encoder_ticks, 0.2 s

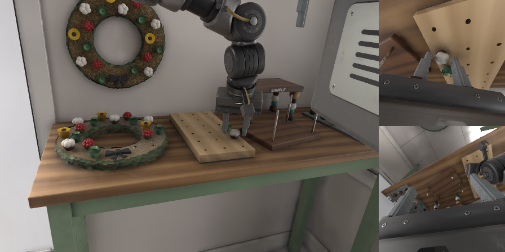R joints 144 -5 -131 104 -33 43 -159, 457 -14 334, 0 0 -100, 0 100 0, 110. L joints 88 21 -110 102 -62 -25 153, 553 128 51, 33 -9 -94, 25 97 0, 40. Torso joints 744. Camera -120 323 328, 92 -10 -37, -8 -100 5
3688,1994,555,3230,1676,2535,236,110,3044,2291,802,3213,1346,1768,3792,40,744

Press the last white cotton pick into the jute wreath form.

3688,1994,555,3230,1676,2535,236,110,3042,2291,801,3212,1348,1765,3789,40,744
